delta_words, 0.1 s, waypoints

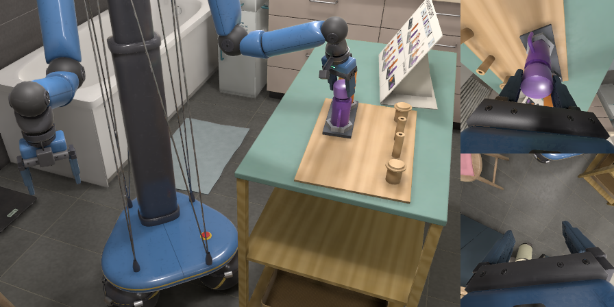R -431 705 888, 0 100 0, 93 0 37, 94. L 337 722 1357, 24 94 22, -67 0 74, 56. Base. Camera 886, -1 58 82, 100 2 0

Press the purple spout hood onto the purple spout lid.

R right 0 L down 5 close 8 B500500500
